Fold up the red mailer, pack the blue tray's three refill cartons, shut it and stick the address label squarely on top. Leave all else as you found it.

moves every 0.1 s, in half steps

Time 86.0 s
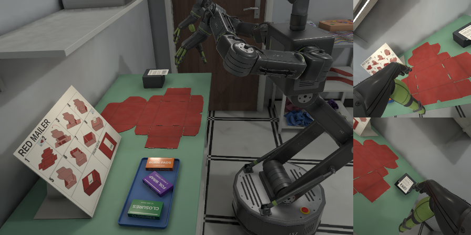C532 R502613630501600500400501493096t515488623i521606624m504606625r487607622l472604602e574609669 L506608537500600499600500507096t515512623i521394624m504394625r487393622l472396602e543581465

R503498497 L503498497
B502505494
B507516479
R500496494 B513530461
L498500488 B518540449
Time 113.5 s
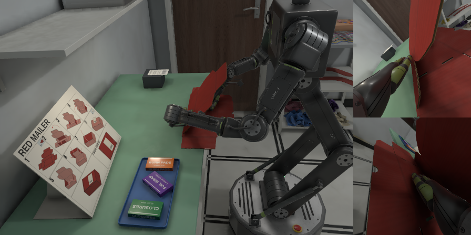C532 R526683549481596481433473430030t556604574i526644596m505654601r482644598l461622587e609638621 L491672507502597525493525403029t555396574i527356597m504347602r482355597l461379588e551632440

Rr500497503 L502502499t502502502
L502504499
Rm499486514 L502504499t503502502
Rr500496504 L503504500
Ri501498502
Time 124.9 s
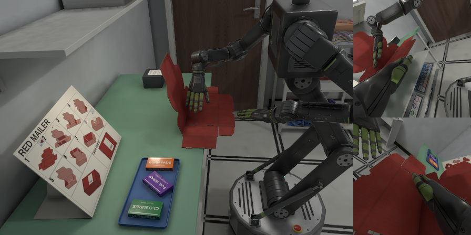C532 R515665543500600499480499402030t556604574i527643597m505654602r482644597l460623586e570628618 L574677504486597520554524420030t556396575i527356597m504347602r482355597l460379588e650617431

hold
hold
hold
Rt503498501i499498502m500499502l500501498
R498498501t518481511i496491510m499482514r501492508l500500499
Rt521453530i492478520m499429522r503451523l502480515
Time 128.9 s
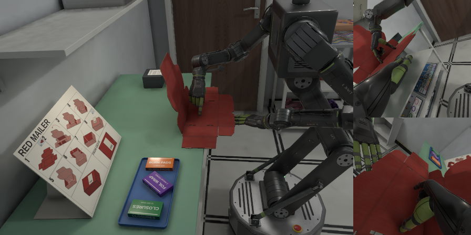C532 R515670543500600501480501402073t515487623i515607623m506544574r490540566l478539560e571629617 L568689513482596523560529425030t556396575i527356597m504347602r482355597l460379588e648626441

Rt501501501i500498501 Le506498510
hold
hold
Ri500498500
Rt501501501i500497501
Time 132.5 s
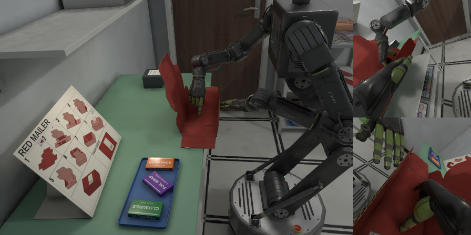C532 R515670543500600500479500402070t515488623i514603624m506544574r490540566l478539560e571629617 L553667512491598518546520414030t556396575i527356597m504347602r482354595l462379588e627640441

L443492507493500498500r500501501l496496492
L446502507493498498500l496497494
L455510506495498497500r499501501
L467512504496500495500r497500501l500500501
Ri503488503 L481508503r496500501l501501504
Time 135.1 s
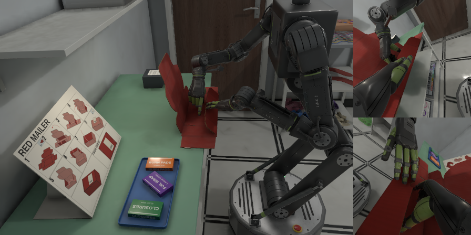C532 R514670543500600500479500402070t515488623i515603624m506544574r490540566l478539560e571629617 L541669513493599513546515413030t556396575i527356597m504347602r479349588l460377585e612647445

L497502500r499502500
L496504501r500502501l500501501
Lr500501503
L497502500r501502504l499501501
L497504500r501502505
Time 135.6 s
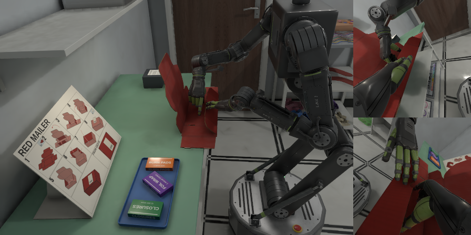C532 R515670543500600500479500402070t515488623i515603624m506544574r490540566l478539560e571629617 L540669513493599513546515413030t556396575i527356597m504347602r480350587l461377585e612647445

L497504500r501503505
Lr501503506
Rt500506501 L497504500r501504506l498501500
L497506500r501504507
Ll498500500
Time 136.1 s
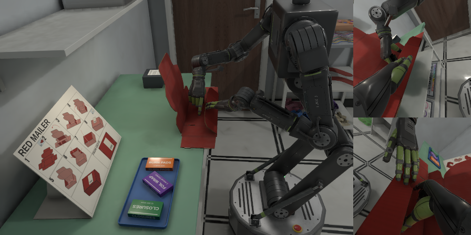C532 R515670543500600500479500402069t515489623i515603624m506544574r490540566l478539560e571629617 L539669513492599514546516413030t556396575i527356597m504347602r481350590l460378585e612647445

Lr501504506l499501502
Rt500503501 Lr501504506l499501501
Rt499500500 L497506500r501505507l499500500
Rt499497499 Lr500507509
Rt499495498 Lr500509511
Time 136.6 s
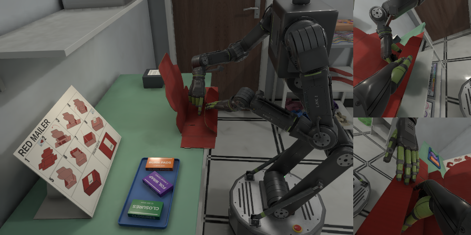C532 R515670543500600499479499402069t515489622i515603625m506544574r490540566l478539560e572629617 L539669513492599514546517413030t556396575i527356597m504347602r483351592l460378586e612647445

L500508500r499510511
Lr499510511
L500510500
Rt500499500 Ll500500499
R505518503 Lr498509510l501500500
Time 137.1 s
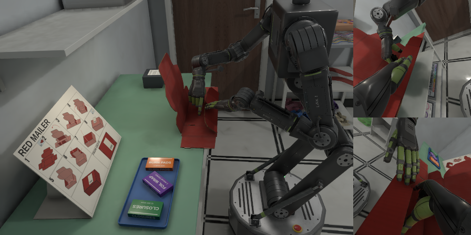C532 R514670543499600499479499402074t514484621i515602625m506544574r490540566l478539560e572629617 L539669513491598515546517413030t556396575i527356597m504347602r483353595l459378585e612647445

Lr498510511
hold
R505518506t501501500
hold
L499512498r498510510
Rt500499500
L500510497r498511511
Lr498512512
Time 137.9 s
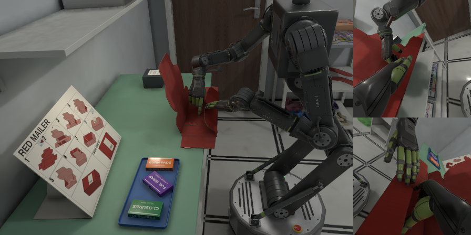C532 R514670543499600498479498402074t514483621i515602625m506544574r490540566l478539560e572629617 L539669514491598515546518413030t556396575i527356597m504347602r483353595l460377585e612647445

Rt501500500 Lr498513512
L500512497
Rt501501500 Lr498513513
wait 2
Rt500499500 Lr498514513
hold
L500512497r498515514
Rt501500500
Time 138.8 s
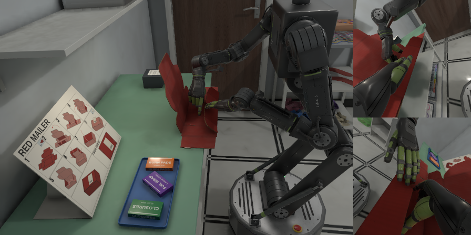C532 R514670543499600498479498402074t515483620i515602625m506544574r490540566l478539560e572629617 L539669514490598516546518413030t556396575i527356597m504347602r483354596l460377585e612647445

hold
Rt501501500 Lr497515514
hold
hold
Rt500499500
Lr498515514
hold
hold
hold
Rt500501500
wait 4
Rt500499500
Lr498516514
hold
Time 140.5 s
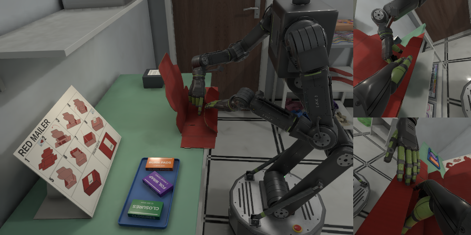C532 R514670543499600498479498402075t515483620i515602625m506544574r490540566l478539560e572629617 L538669514490598516545519413030t556396575i527356597m504347602r482355597l460377585e612647445

Rt500501500
hold
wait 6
Rt501500500 Lr499515514
L513506494494498492500
L533490490496498493500
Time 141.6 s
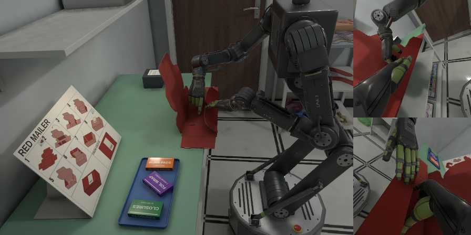C532 R514670543499600498479498402074t515484620i515602625m506544574r490540566l478539560e572629617 L540668513490598515546518413030t556396575i527356597m504347602r483361604l460377585e613646445

L550484491502500496500
L562488492504500499500r498505504
L566504491506500500500r499501500
L562520492507500502500r500494495
Rt499500500 L546522495r501488489e558464485
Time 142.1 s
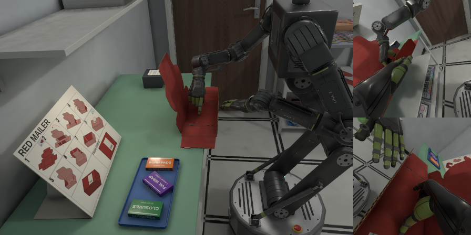C532 R514670543499600498479498402074t515484620i515602625m506544574r490540566l478539560e572629617 L556669511489597520545523414030t556396575i527356597m504347602r481365607l460377585e629638437

L521512498r501489490
L503502500500498500500r501492492
hold
L498500501500500500500
L500500500
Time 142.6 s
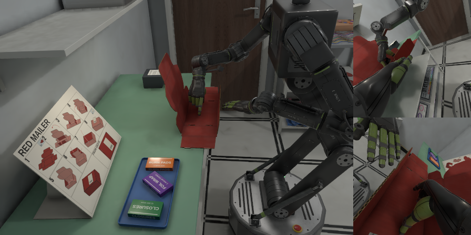C532 R514670543499600498479498402074t515484620i515602625m506544574r490540566l478539560e572629617 L557670511489597521546523414030t556396575i527356597m504347602r482355597l460377585e633635438

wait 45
Ri502489502
hold
hold
hold
Ri502489503
Rt500501500
hold
hold
hold
hold
hold
hold
hold
hold
hold
hold
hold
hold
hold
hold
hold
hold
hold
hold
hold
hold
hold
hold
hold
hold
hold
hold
Lt502501500i499501501
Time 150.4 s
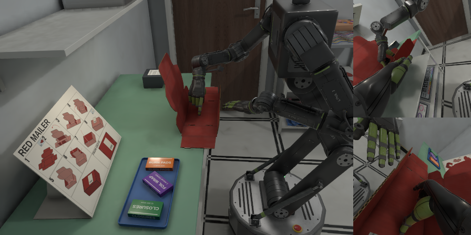C532 R514670543499600498479498402073t515484620i515603624m506544574r490540566l478539560e572629617 L558670511489597521546523414030t556396575i527356597m504347602r482355597l460377585e633635437

Lt517516509i496509509m499519515r500507507l500501501
Lt522544528i493518517m499566522r502539522l501514511
Lt503572542i491526520m501599492r505586509l509556516
Lt460588541i492525516m503581455r507592465l517578488
Lt442573521i496520510m502538453r505556448l514561461
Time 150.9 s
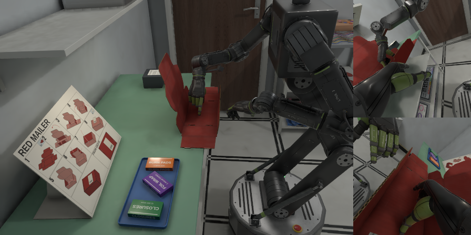C532 R514670543499600498479498402073t515484620i515603624m506544574r490540566l478539560e572629617 L558670511489597521546523414037t563469619i517383619m505449599r488445605l466439599e633635437

Lt458542505r502515463l513523461
Lt483519497l504502482
Lt492507498m500500498r500500496l501499495
Lt493503499
hold
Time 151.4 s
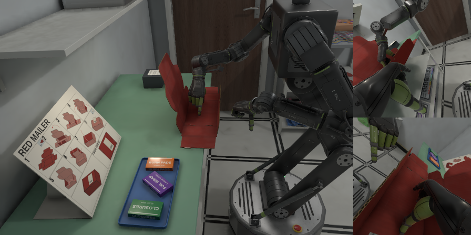C532 R514670543499600498479498402073t515484620i515603624m506544574r490540566l478539560e572629617 L558670511489597521546523414072t517512623i515394623m506456574r490460567l478461560e633635437

hold
hold
L484490459490512495500
L468482419482522491500
L457478400479526491500e403484404
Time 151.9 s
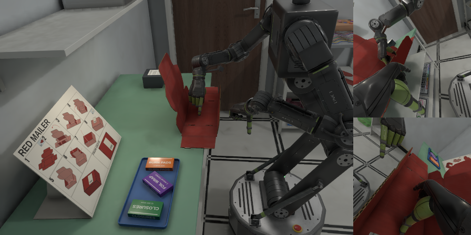C532 R515670543499600498479498402073t515484620i515603624m506544574r490540566l478539560e572629617 L554668500494599513537514408072t515513623i515394623m506456574r490460566l478461560e624635428

L454480403481524493500e410472416
L453478404485522495500e421460423
Rt501500501 L451478405488522495500e436454431
Rt501501501 L452480407492520496500e449452443
R507516505t501500500 L448480411493516498500e457456455
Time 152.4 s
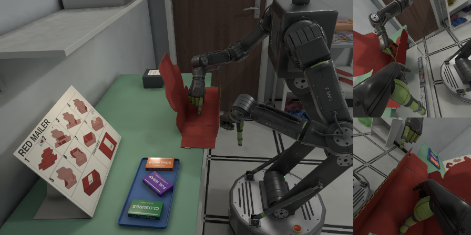C532 R514670543499600498479498402073t515484620i515602625m506544574r490540566l478539560e572629617 L541663474500600502518502402072t515513623i515394623m506456574r490460566l478461560e605624409

L432482429496512498500
L416482453500506497500
Rt500502502 L402484481505500493500
Rt500503503 L395486503507496489500
Rt500503502 L390490512507496486500
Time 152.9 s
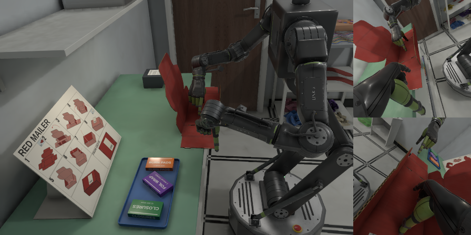C532 R514670543499600499479498402073t515484622i515602625m506544574r490540566l478539560e572629617 L517659466507600505516504401072t515513623i515394623m506456574r490460566l478461560e584622407

Rt500504502 L390494515505498485500
L390498515504500483500
Rt500505502 L391500519501500483500
R505516506t500506502 L397506533498500486500
Rt500506502 L408512546495500488500
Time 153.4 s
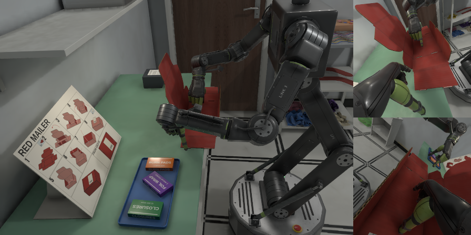C532 R514670543500600499479499402072t515485622i516602625m506544574r490540566l478539560e572629617 L489660472523597507516503401072t515513623i515394623m506456574r490460566l478461560e553623424

Rt500506502 L446512551495500494500
Rt499507502 L485506550494498500500
L512506542494498502500
R508514504 L524504532
Ri501489503 L536504514498500504500
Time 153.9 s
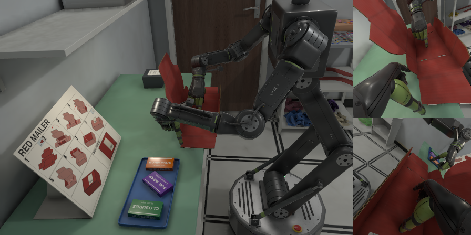C532 R514670543500600499479499402071t515487623i516602625m506544574r490540566l478539560e572629617 L487662482524597503516499401072t515513623i515394623m506456574r490460566l478461560e546624433

Rt500506502 L544502499501500507500
L550500497503500510500
Ri501489502 L551498504506500513500
Ri501490502 L547496512508500512500i500501500
L544494521508500512500
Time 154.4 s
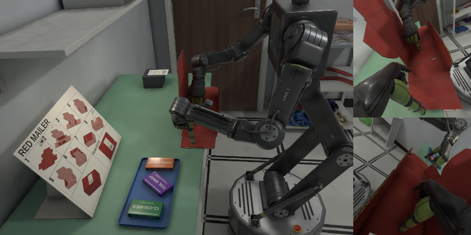C532 R515670543500600500479500402069t514488623i515602625m506544574r490540566l478539560e572629617 L499662484513599507517505402072t515513623i514395624m506456574r490460566l478461560e559628425

L539494530503500513500i501500500
L534494537500500516500e533518498
Ri502489502 L528496542499500517500
Rt501505501 L520496546498498520500i501498499
L512498548497498521500
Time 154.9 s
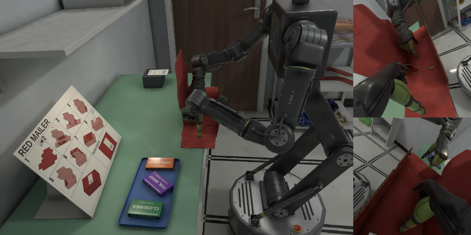C532 R514670543500600500479500402069t515488623i515602624m506544574r490540566l478539560e571629617 L506661494497600507517507402071t515513623i515396624m506456574r490460566l478461560e567632425

L505500549497500521500i501499500
L496502548497500521500i501501501
L491504545497498521500i501503501
Rt501504502 L482508541495498522500i501503501
L479510534497500524500i500502500
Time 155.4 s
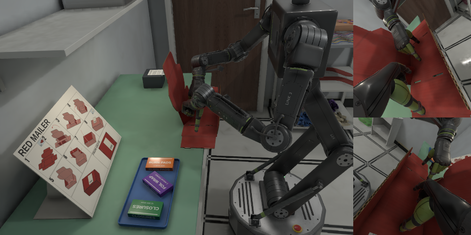C532 R514670543500600499479499402069t515489623i515602624m506544574r490540566l478539560e571629617 L502663506477597503517507402069t515512623i516400625m506456574r490460566l478461560e567637431

Rt502503501i502489503 L486506520497500515500i500501500
Li500501500
Rt501503501 Li499502501
Li499503501
hold
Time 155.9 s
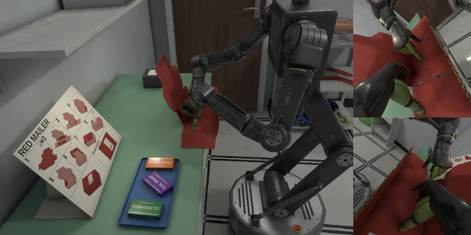C532 R514670543500600500479500402069t515489623i515602625m506544574r490540566l478539560e571629617 L501664507473596503516507402067t515512623i516404626m506456574r490460566l478461560e567638432

Rt501502500 L500498500
hold
Li500499500
hold
hold
L519500479504502486500i500498499
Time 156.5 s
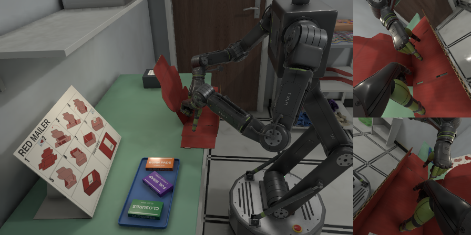C532 R514670543500600499479499402069t515489623i515602625m506544574r490540566l478539560e571629617 L501664507473596502516507402067t515512623i516404626m506456574r490460566l478461560e567638432

Rt501503500 L538500455507504471500
L545500436507506468500i499498499
L544498426505508475500i499495499e530476449
Rt501504501i501489502 L537496416504506489500i500493499
L530494414500504500500i500494499
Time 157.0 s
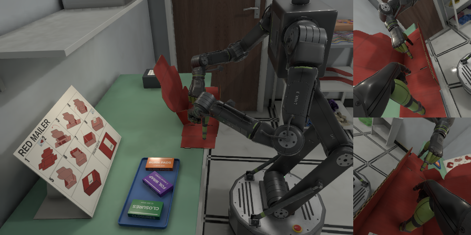C532 R514670543500600500479500402068t516489622i516602625m506544574r490540566l478539560e571629617 L512664490494599508513509401070t515512623i515398625m506456574r490460566l478461560e574631419

L528492413499504508500
L533492415498506513500
L547492426497506515500i500499500e578454447
L565494440497504518500e594456457
L577500474497502518500
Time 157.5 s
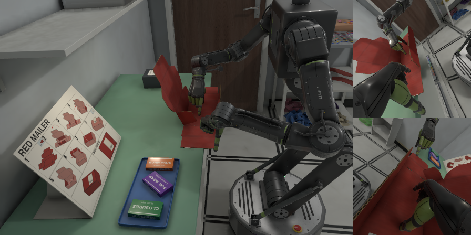C532 R514670543500600500479500402068t515490623i515602624m506544574r490540566l478539560e571629617 L523662469482598508507509401072t515513623i515395624m506456574r490460566l478461560e594619404

L576504509496502514500
L541500533488502505500
L497496542482500497500
L470496539486500493500
L463498534495500491500
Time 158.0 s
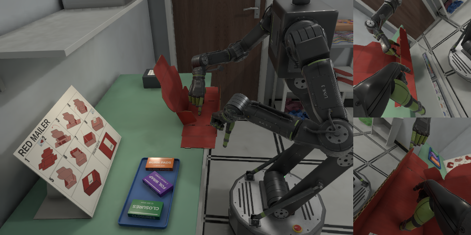C532 R515670543500600500479500402067t515491623i515602624m506544574r490540566l478539560e571629617 L529662475478598499506500400072t515513623i515395624m506456574r490460566l478461560e596620404

R505516506t501502500 L461504525504500492500
R505516506 L460506521511500491500
Rt501501500 L463504524509500489500
L468500533509500489500i499498499
Ri502490503 L476498539507500489500
